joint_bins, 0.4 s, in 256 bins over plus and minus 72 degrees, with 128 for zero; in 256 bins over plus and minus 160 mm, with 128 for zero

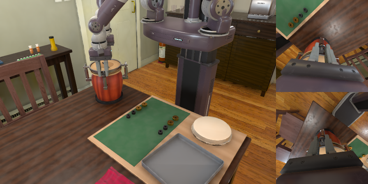R joints 20 17 42 112 1 10 -70, 327 -286 199, 1 0 -100, -76 64 0, 23. L joints -38 52 21 62 0 46 -92, 457 -122 199, -1 1 -100, 77 -64 -1, 23. Torso joints 814. Base. Camera 893 633 597, -56 -65 -51, -75 66 -3

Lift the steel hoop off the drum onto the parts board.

116 120 121 131 126 140 138 1 135 115 130 138 129 130 125 1 128 128 128 128
